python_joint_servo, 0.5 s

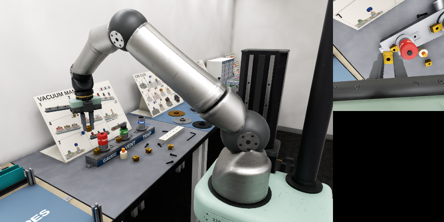R joints 67 45 -37 81 29 63 5, 38 -602 152, 0 0 -100, -91 41 0, 17. Torso joints 513. Base. Camera 582 109 494, -81 -50 -31, -53 85 -1
arm.servo_j([1.178, 0.792, -0.643, 1.415, 0.500, 1.098, 0.085])
arm.gripper.move(0.017)
torso.move(0.513)
base.move(0.000, 0.000, 0.000)

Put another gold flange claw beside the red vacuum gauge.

arm.servo_j([1.410, 0.714, -0.400, 1.461, 0.299, 1.033, -0.963])
arm.gripper.move(0.000)
